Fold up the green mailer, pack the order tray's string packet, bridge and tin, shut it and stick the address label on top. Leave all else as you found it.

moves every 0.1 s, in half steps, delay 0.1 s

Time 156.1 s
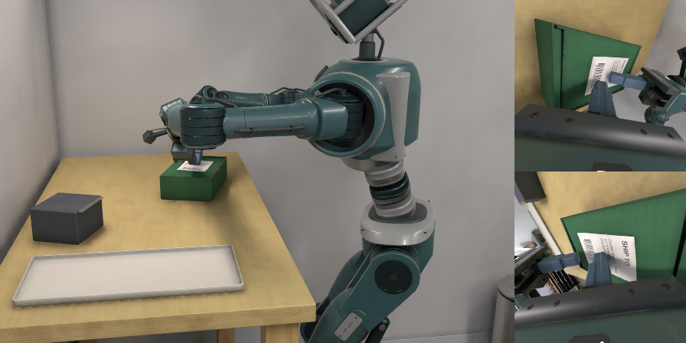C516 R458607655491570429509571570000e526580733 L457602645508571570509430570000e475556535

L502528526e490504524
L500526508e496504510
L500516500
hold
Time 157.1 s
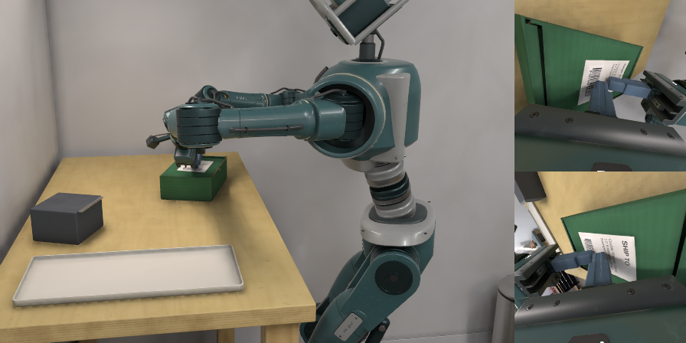C516 R458607656491570429508572569000e526580733 L457606650508570571509429569000e473557540

R504512540 L496512474
R504512540 L496512472
R504512540 L494512472
R504512540 L494512472
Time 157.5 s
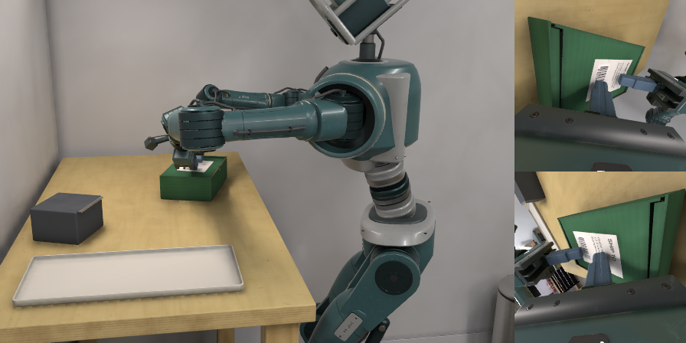C516 R459607662491569429508572569000e529581736 L457606646508570571510428569000e474558537

R502512538 L494512474
R502512528 L496512480
hold
hold
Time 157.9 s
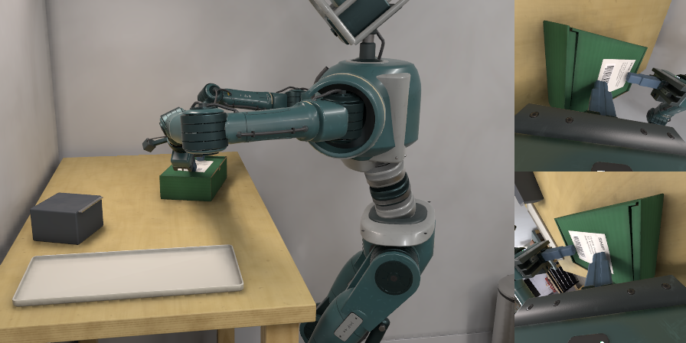C516 R459607666491570429508572569000e531580738 L456606643508570571510428569000e476558534

hold
R500496518 L496494488
R502478524504502498540 L496476480496500498540
R508452528502502498540 L502450474498500500540
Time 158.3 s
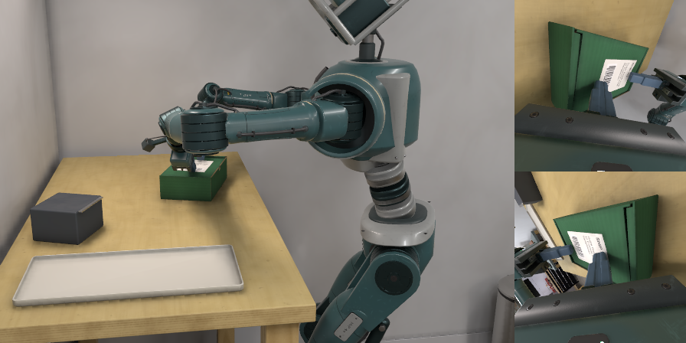C516 R459606669491570429509571570000e532580738 L456605641508571570509429570000e476558533

R518434528502500500540 L510434466498500500540
R528434530506500500540 L516434464494500500540e520464470
R534440528512500498540 L524442464488500502540e518460478
R542450526522500496540 L534450464478500504540e514456488
